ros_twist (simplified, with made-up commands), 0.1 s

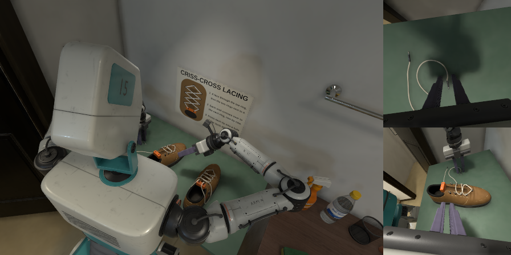R 403 -62 168, -9 70 -71, 88 -28 -39, 12. L 507 232 12, 0 0 -100, 98 -17 0, 26. Base. Camera -180 -269 924, 70 21 -68, 37 -92 9

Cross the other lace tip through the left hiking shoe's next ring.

right_twist: {linear: {x: 0.000, y: 0.000, z: 0.000}, angular: {x: 0.00, y: 0.00, z: 0.00}}
right_gripper: {position: 0.012}
left_twist: {linear: {x: -0.002, y: -0.001, z: -0.004}, angular: {x: 0.00, y: 0.00, z: 0.00}}
left_gripper: {position: 0.000}
cmd_vel: {linear: {x: 0.000, y: 0.000}, angular: {z: 0.00}}
